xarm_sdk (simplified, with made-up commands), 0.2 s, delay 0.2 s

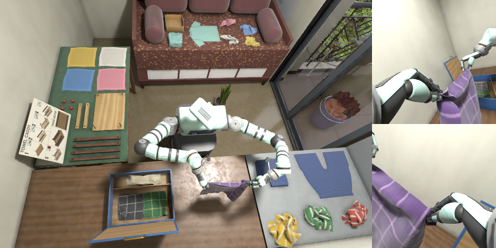R 520 -41 377, 24 40 -89, 97 0 26, 0, tips 14 38 105, 20 45 106, 3 38 104. L 534 195 427, -4 -65 -76, -70 56 -44, 0, tips 12 -34 106, 21 -40 105, 4 -42 106. Base. Camera 715 -296 1580, -44 13 -89, 10 99 9
right.set_servo_cartesian([520.5, -41.3, 376.8, 163.8, -22.5, 96.2])
right.set_gripper_position(0)
right.move_thumb(14.3, 38.2, 105.1)
right.move_index(20.1, 44.5, 106.1)
right.move_middle(3.0, 37.5, 104.5)
left.set_servo_cartesian([534.0, 194.7, 427.3, -149.6, -28.6, -144.7])
left.set_gripper_position(0)
left.move_thumb(11.9, -33.9, 105.7)
left.move_index(20.7, -40.1, 104.8)
left.move_middle(3.7, -41.5, 106.5)
base.move(0.0, 0.0, 0.0)

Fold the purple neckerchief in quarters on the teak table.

right.set_servo_cartesian([521.8, -62.7, 426.0, 158.9, -12.0, 93.1])
right.move_thumb(15.2, 58.0, 97.0)
right.move_index(16.9, 32.0, 100.9)
right.move_middle(4.2, 33.1, 102.3)
left.set_servo_cartesian([528.4, 178.6, 400.2, -154.0, -39.5, -134.6])
left.move_thumb(14.4, -54.5, 96.9)
left.move_index(16.1, -29.7, 100.0)
left.move_middle(4.0, -33.4, 102.4)
